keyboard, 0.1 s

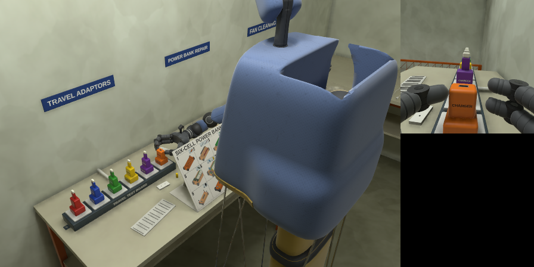R -216 1012 1443, -69 1 -72, -73 -1 69, 52, tips 0 -38 161, 15 37 163, -15 37 163. Base. Camera 1134, -1 54 84, 100 1 0

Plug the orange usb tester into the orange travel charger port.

> d4 r15 w5
